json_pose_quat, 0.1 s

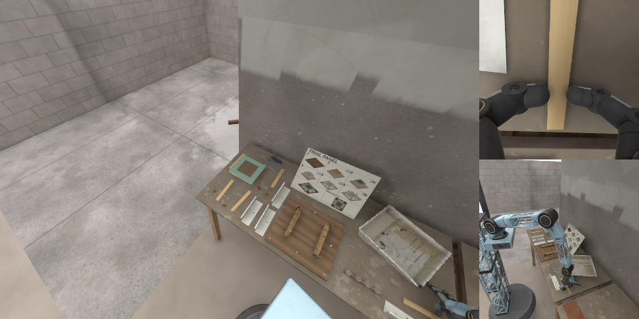R 640 -332 8, 7 2 -100, 96 25 7, 17, tips 0 -23 157, 30 124 157, 0 18 160, -30 124 157. Base. Head 46 48. Camera -5 260 1085, 47 48 -74, 71 -70 0
{"arm": {"position": [0.640, -0.332, 0.008], "rotation": [0.022, 0.610, 0.791, 0.027], "gripper": 0.017, "thumb": [0.000, -0.023, 0.157], "index": [0.030, 0.124, 0.157], "middle": [0.000, 0.018, 0.160], "ring": [-0.030, 0.124, 0.157]}, "base": [0.000, 0.000, 0.000], "head": [0.797, 0.831]}

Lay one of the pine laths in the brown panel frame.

{"arm": {"position": [0.640, -0.333, 0.008], "gripper": 0.002, "thumb": [0.000, -0.020, 0.156], "index": [0.030, 0.118, 0.163], "middle": [0.000, 0.013, 0.158], "ring": [-0.030, 0.117, 0.163]}}
